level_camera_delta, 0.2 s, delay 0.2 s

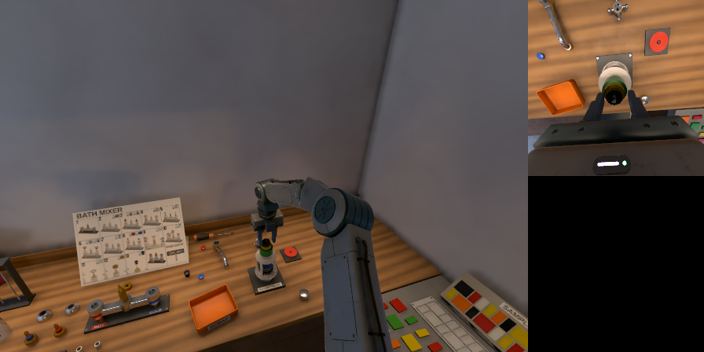R 11 629 691, 0 100 0, 96 0 30, 43. Base. Camera 839, 0 45 89, 100 0 0

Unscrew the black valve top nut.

R499500499500546500500 B500500500
